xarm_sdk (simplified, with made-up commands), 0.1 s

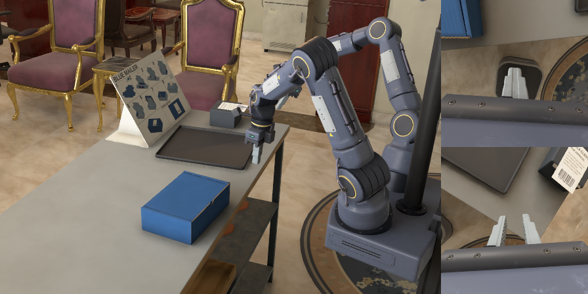R 622 -321 149, 41 13 -90, 78 -56 28, 26. L 441 118 137, 7 1 -100, 8 -100 0, 0. Base. Camera -367 1472 945, 52 -74 -44, -81 -58 2
right.set_servo_cartesian([622.1, -320.5, 148.7, 162.9, -19.4, 60.0])
right.set_gripper_position(200)
left.set_servo_cartesian([440.5, 117.9, 137.4, -180.0, -4.1, 4.7])
left.set_gripper_position(0)
base.move(0.0, 0.0, 0.0)

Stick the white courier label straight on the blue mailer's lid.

right.set_servo_cartesian([653.8, -342.8, 151.2, 158.1, -20.7, 71.1])
left.set_gripper_position(1)
base.move(0.0, -0.2, 0.0)
